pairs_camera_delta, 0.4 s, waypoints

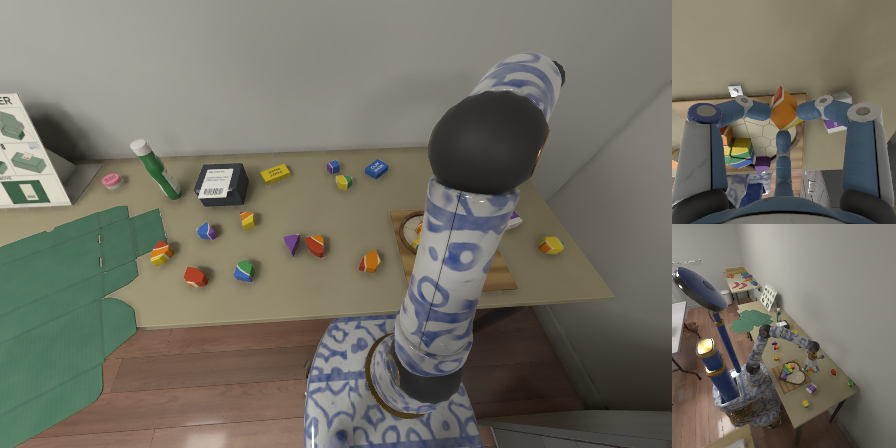R 350 -95 631, 2 58 82, 87 39 -30, 32, tips 0 -24 132, 21 12 132, -21 11 132. Base. Camera 534, 0 -59 -81

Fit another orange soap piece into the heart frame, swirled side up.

position x=-72 y=+60 z=-41 rotation rx=-0.4 ry=+21.7 rz=+30.6 grip=-14 thumb thumb_x=+0 thumb_y=+8 thumb_z=-4 index index_x=-12 index_y=-6 index_z=-7 middle middle_x=+12 middle_y=-6 middle_z=-7 | base forward=+0 left=+0 turn_left=+0.0
